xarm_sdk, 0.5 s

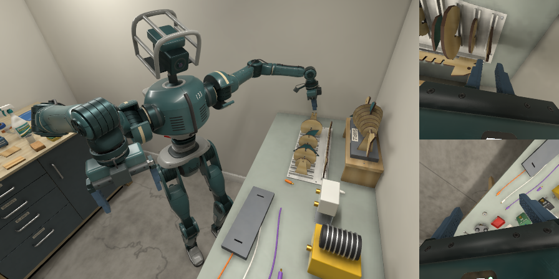R 474 -339 433, 0 0 -100, 12 99 0, 110. L 226 760 153, 23 14 -96, -49 87 1, 25. Base. Camera 879 -341 811, -71 40 -58, 55 82 -12
right.set_servo_cartesian([473.9, -338.9, 433.1, 180.0, 0.1, 172.9])
right.set_gripper_position(850)
left.set_servo_cartesian([225.5, 759.5, 152.6, 179.5, 15.3, -150.6])
left.set_gripper_position(191)
base.move(0.0, 0.0, 0.0)

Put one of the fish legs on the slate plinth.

right.set_servo_cartesian([473.9, -338.8, 433.1, 180.0, 0.1, 172.9])
left.set_servo_cartesian([228.5, 756.6, 105.4, 179.9, 14.9, -150.5])
left.set_gripper_position(121)
base.move(0.1, 0.0, 0.0)
